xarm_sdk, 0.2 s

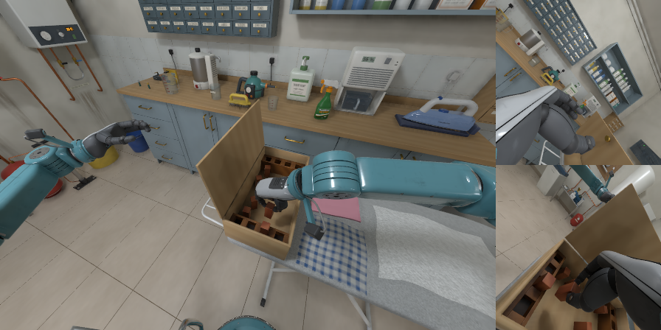R 402 -27 1001, 16 -6 -98, 39 92 1, 8, tips 15 31 124, 16 63 126, 7 44 63. L 509 356 1147, -3 -99 13, -100 3 0, 47, tips 15 -16 124, 21 -78 126, 4 -78 125. Base. Head 6 43. Camera 141 8 1397, 73 7 -68, 10 -99 0
right.set_servo_cartesian([402.4, -27.0, 1000.5, 179.7, 10.0, 157.0])
right.set_gripper_position(70)
right.move_thumb(15.0, 30.6, 124.5)
right.move_index(15.8, 62.6, 125.8)
right.move_middle(6.6, 44.5, 63.3)
left.set_servo_cartesian([509.2, 356.1, 1147.4, -1.1, -82.6, 89.6])
left.set_gripper_position(413)
left.move_thumb(15.5, -16.0, 124.1)
left.move_index(21.0, -77.8, 125.5)
left.move_middle(4.2, -77.5, 125.4)
base.move(0.0, 0.0, 0.0)
head.move(5.8, 43.1)

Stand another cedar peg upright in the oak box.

right.set_servo_cartesian([399.9, -34.7, 1001.5, 179.7, 10.0, 148.5])
right.set_gripper_position(0)
right.move_thumb(15.9, 41.9, 121.5)
right.move_index(16.9, 51.8, 122.7)
right.move_middle(6.6, 44.5, 63.2)
left.set_servo_cartesian([509.1, 356.3, 1147.6, -1.1, -82.6, 89.6])
left.set_gripper_position(412)
left.move_thumb(15.5, -15.6, 124.1)
left.move_index(20.9, -78.4, 125.1)
left.move_middle(4.2, -77.4, 125.4)
base.move(-0.1, -0.2, 0.0)
